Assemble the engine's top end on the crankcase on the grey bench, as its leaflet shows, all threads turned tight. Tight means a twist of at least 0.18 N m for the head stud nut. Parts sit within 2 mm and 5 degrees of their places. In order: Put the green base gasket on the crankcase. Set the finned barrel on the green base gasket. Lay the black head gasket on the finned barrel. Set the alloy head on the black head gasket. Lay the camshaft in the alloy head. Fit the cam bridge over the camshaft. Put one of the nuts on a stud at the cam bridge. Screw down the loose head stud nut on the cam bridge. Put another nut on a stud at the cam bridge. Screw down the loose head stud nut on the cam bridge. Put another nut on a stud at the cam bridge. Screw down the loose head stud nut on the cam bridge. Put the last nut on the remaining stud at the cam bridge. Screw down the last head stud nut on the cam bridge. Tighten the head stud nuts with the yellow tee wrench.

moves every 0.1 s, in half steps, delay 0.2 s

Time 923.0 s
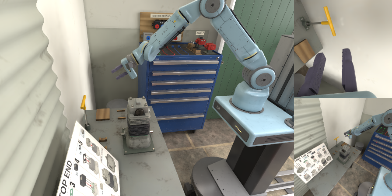C531 R463586450416551480450414490030e567507453

done
